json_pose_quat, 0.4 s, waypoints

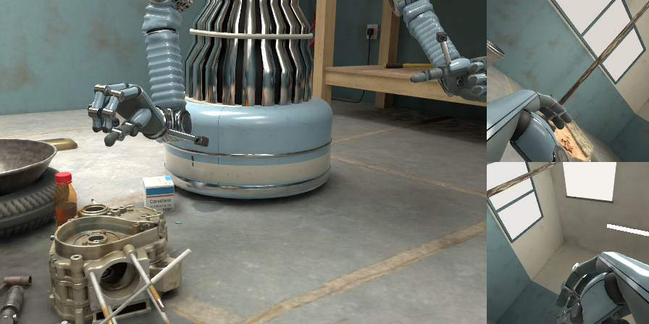R 378 -510 261, 50 -68 -54, 34 -42 84, 12, tips 16 75 126, 25 103 127, 7 103 127, -9 63 71, -21 60 63. L 603 22 346, -17 -98 -10, -97 18 -15, 108, tips 16 -23 126, 25 -155 127, 7 -155 127, -11 -156 122, -28 -156 103. Camera 1144 -736 418, -82 52 -26, 53 85 1
{"right": {"position": [0.378, -0.510, 0.261], "rotation": [0.460, 0.829, 0.283, 0.144], "gripper": 0.012, "thumb": [0.016, 0.075, 0.126], "index": [0.025, 0.103, 0.127], "middle": [0.007, 0.103, 0.127], "ring": [-0.009, 0.063, 0.071], "little": [-0.021, 0.060, 0.063]}, "left": {"position": [0.603, 0.022, 0.346], "rotation": [0.477, 0.435, -0.602, 0.470], "gripper": 0.108, "thumb": [0.016, -0.023, 0.126], "index": [0.025, -0.155, 0.127], "middle": [0.007, -0.155, 0.127], "ring": [-0.011, -0.156, 0.122], "little": [-0.028, -0.156, 0.103]}}

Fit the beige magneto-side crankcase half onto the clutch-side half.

{"done": true}
